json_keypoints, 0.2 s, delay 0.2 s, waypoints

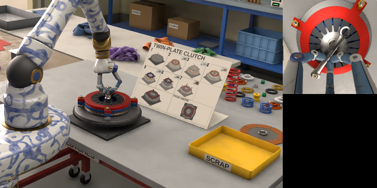R 519 92 115, -2 -18 -98, -72 69 -11, 8, tips 0 -20 132, 7 4 132, -7 4 132. Base. Camera -721 -1141 822, 71 60 -37, 66 -75 6
{"arm": {"points": [521.2, 114.3, 232.6, 529.0, 82.6, 116.3, 508.5, 102.0, 113.1], "thumb": [0.0, -20.2, 132.1], "index": [7.2, 4.5, 131.9], "middle": [-6.7, 4.2, 131.9]}, "base": [0.0, 0.0, 0.000]}

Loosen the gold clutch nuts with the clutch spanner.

{"arm": {"points": [520.1, 112.3, 232.4, 525.0, 83.5, 115.5, 510.7, 97.3, 113.3], "thumb": [0.0, -15.2, 130.1], "index": [1.2, 0.5, 127.9], "middle": [-1.7, 0.3, 127.9]}, "base": [0.4, 0.5, 0.000]}
